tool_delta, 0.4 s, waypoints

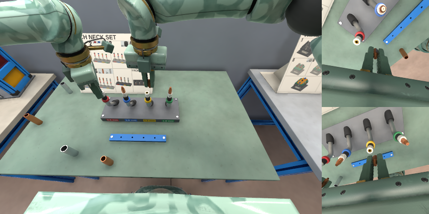R -40 279 307, 0 100 0, 99 0 -11, 10. L -213 295 274, 0 100 -1, 45 -1 -89, 10. Base. Camera 508, 0 81 59, 100 0 0

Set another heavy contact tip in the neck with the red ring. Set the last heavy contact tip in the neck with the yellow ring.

R504485494500501482490 L501462483500501394490
